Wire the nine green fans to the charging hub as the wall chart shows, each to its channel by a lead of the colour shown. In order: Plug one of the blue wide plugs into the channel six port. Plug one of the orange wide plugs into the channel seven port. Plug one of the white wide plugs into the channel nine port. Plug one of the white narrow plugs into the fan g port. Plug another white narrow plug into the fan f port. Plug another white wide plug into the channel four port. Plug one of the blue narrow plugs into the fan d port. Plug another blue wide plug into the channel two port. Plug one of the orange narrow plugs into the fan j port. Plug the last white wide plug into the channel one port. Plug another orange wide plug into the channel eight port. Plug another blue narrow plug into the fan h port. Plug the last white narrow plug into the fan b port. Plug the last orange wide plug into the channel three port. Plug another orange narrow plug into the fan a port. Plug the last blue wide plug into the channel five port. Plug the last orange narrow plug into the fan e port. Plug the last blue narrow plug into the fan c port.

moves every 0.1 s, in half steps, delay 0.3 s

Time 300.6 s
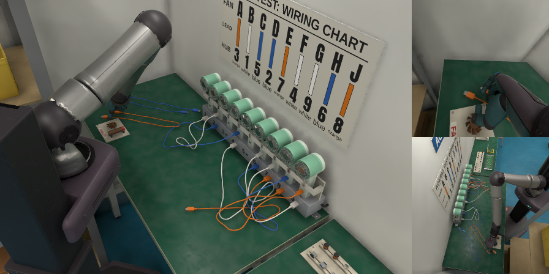C541 R406713535465594500500500600016t517526606i517569608m506544574r490540566l479539560e466595472

R489532506
R497522501t500499500
hold
Rl500500499
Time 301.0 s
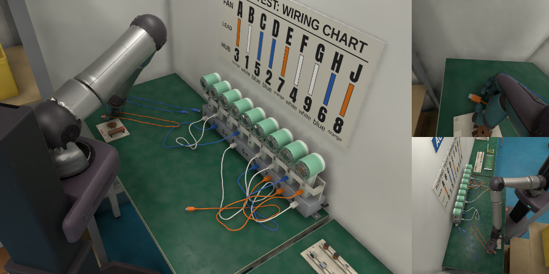C541 R402719539466594500499500600013t517527606i517566607m506544573r490540566l479539559e462600477

Rt500505500i500496500
hold
Ri500495500
Ri501495500
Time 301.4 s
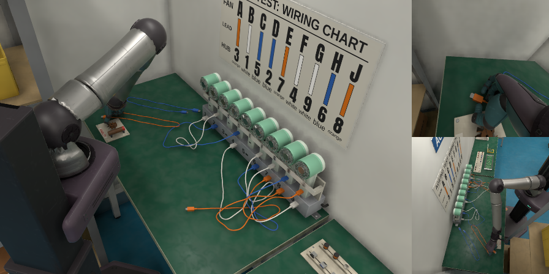C541 R401722539466594500499500600014t517527606i517568607m506544574r490540566l479539560e462603478

Ri501495500
Rt500502500i501495500
Rt499503500i500495500
Rt500502499i500498499r500500499
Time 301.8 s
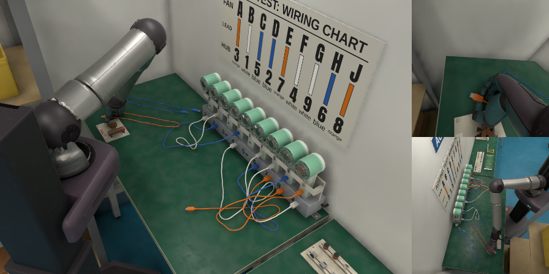C541 R401722539466594500499500600008t518531606i518563608m506544574r490540566l478539559e462603478

Rt500508496i501492495m500500497r500500497l501501498
Rt502514492i503486491
R501500498t501511495i502488493m500500497r500500497l501501497
Rt500506497i501492496m500500497r500500497
Rt500505497i502493496m500500497r500500497l500500498
